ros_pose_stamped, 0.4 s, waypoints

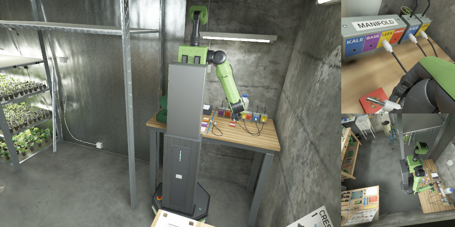R 337 -352 942, 2 17 -98, 44 -89 -15, 9, tips 15 33 125, 23 56 126, 5 57 125, -10 42 56. Base. Camera -1387 -258 1688, 88 25 -40, 29 -96 4
pose: {position: {x: 0.3372, y: -0.3522, z: 0.9418}, orientation: {x: -0.971, y: -0.223, z: -0.028, w: 0.083}}
gripper: {position: 0.0091}
thumb: {thumb_x: 0.0148, thumb_y: 0.0326, thumb_z: 0.1249}
index: {index_x: 0.0233, index_y: 0.0565, index_z: 0.1263}
middle: {middle_x: 0.0055, middle_y: 0.0569, middle_z: 0.1252}
ring: {ring_x: -0.0100, ring_y: 0.0421, ring_z: 0.0557}
base: {forward: 0.0000, left: 0.0000, turn_left: 0.000}

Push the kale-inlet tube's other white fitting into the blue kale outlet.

pose: {position: {x: 0.3732, y: -0.3567, z: 0.9396}, orientation: {x: -0.991, y: -0.075, z: -0.019, w: 0.110}}
gripper: {position: 0.0001}
thumb: {thumb_x: 0.0172, thumb_y: 0.0559, thumb_z: 0.1168}
index: {index_x: 0.0211, index_y: 0.0426, index_z: 0.1212}
middle: {middle_x: 0.0052, middle_y: 0.0477, middle_z: 0.1210}
ring: {ring_x: -0.0100, ring_y: 0.0421, ring_z: 0.0556}
base: {forward: -0.0001, left: 0.0000, turn_left: 0.000}
